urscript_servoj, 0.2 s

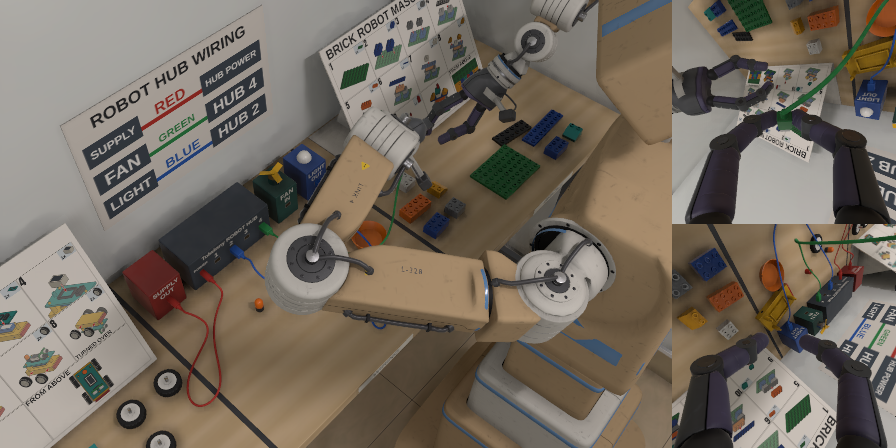R joints 104 35 -98 129 -46 -18 120, 390 -44 209, 37 60 -71, 34 62 70, 31, tips 0 -24 146, 0 23 146. L joints 105 45 -82 128 -53 0 72, 383 67 284, 30 -67 -68, 43 73 -53, 8, tips 0 13 145, 0 -12 146. Torso joints 486. Base. Camera -92 805 1152, 40 -47 -78, -76 -65 -1
servoj([1.8209, 0.6178, -1.7036, 2.2526, -0.8082, -0.3092, 2.0898]) # right
rq_move(193) # right
set_thumb([0.000, -0.024, 0.146]) # right
set_index([0.000, 0.023, 0.146]) # right
servoj([1.8389, 0.7774, -1.4321, 2.2417, -0.9291, 0.0073, 1.2484]) # left
rq_move(238) # left
set_thumb([0.000, 0.013, 0.145]) # left
set_index([0.000, -0.012, 0.146]) # left
set_torso([0.486])
set_base([0.000, 0.000, 0.0000])

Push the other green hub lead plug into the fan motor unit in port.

servoj([1.8979, 0.6307, -1.7508, 2.2229, -0.9183, -0.2208, 2.1185]) # right
rq_move(194) # right
set_index([0.000, 0.024, 0.146]) # right
servoj([1.9293, 0.7248, -1.3878, 2.1768, -0.9775, 0.0983, 1.3092]) # left
rq_move(255) # left
set_thumb([0.000, -0.009, 0.133]) # left
set_index([0.000, 0.023, 0.125]) # left
set_torso([0.485])
set_base([0.000, 0.000, -0.0005])
